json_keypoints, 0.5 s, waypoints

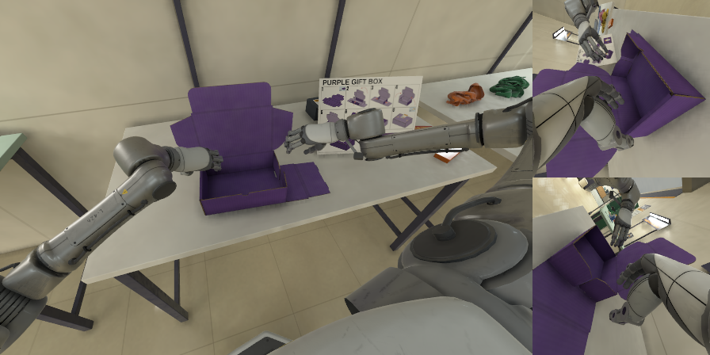R 584 -403 926, 53 16 -83, 30 88 36, 54, tips 13 15 134, 25 85 136, 6 85 135, -12 85 131. L 651 -81 918, 58 -11 -81, 13 99 -4, 67, tips 12 -10 134, 25 -94 135, 6 -92 135, -12 -92 132. Base. Head -27 46. Camera 126 -39 1386, 62 -32 -72, -46 -89 0
{"right": {"points": [520.4, -422.9, 1025.4, 573.2, -436.0, 912.3, 595.1, -370.7, 939.0], "thumb": [12.7, 14.9, 134.2], "index": [25.1, 84.7, 135.6], "middle": [6.5, 85.1, 135.2], "ring": [-11.8, 85.4, 131.4]}, "left": {"points": [580.9, -68.6, 1014.6, 656.5, -38.4, 916.3, 645.3, -124.4, 919.5], "thumb": [11.9, -9.7, 133.8], "index": [25.1, -93.5, 135.4], "middle": [6.0, -92.0, 135.1], "ring": [-11.7, -92.4, 131.7]}, "base": [0.0, 0.0, 0.000], "head": [-0.479, 0.801]}

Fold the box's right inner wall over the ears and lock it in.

{"right": {"points": [505.6, -544.5, 1006.5, 536.2, -505.9, 889.1, 572.1, -454.3, 946.2], "thumb": [12.4, 10.1, 134.3], "index": [25.1, 90.6, 135.6], "middle": [6.5, 90.9, 135.2], "ring": [-11.8, 91.1, 131.5]}, "left": {"points": [609.0, -120.3, 1035.7, 618.3, -65.6, 914.2, 665.6, -172.0, 926.4], "thumb": [9.2, 5.5, 133.9], "index": [25.1, -107.7, 135.4], "middle": [6.0, -107.4, 135.2], "ring": [-11.7, -108.0, 131.7]}, "base": [0.2, 0.0, 0.000], "head": [-0.477, 0.800]}
